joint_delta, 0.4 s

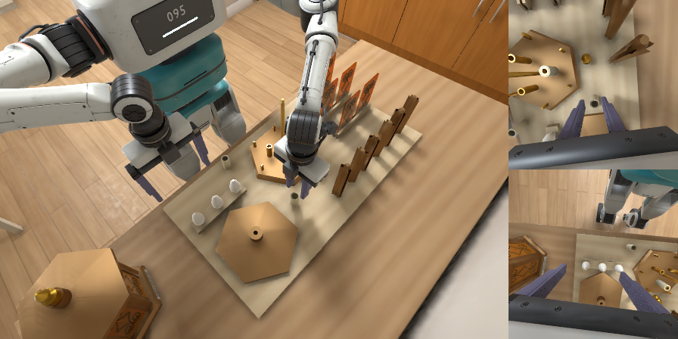R joints 126 51 -120 123 -72 78 -116, 370 -213 212, 0 0 -100, 0 100 0, 128. L joints 89 5 -103 62 96 -78 -31, 539 14 89, 0 0 -100, 100 5 0, 40. Torso joints 371. Base. Camera 763 -265 781, -43 29 -85, 66 75 -8

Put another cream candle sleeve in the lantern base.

R500501500500500500499500 L491488499485495506501500 B500500500
